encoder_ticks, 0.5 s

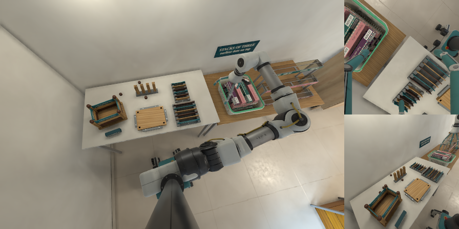R joints 19 100 -15 90 -81 94 88, 390 -571 321, 0 0 -100, 0 100 0, 175, tips 0 -96 200, 83 48 200, -83 48 200. Torso joints 453. Base. Camera 32 -32 1134, 36 -12 -92, -34 -94 -1
2262,3182,1881,3074,1125,3117,3045,175,0,-96,200,83,48,200,-83,48,200,453,0,0,2048

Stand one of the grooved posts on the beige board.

2259,3182,1887,3072,1125,3121,3045,151,0,-80,200,70,40,200,-70,40,200,453,0,0,2048
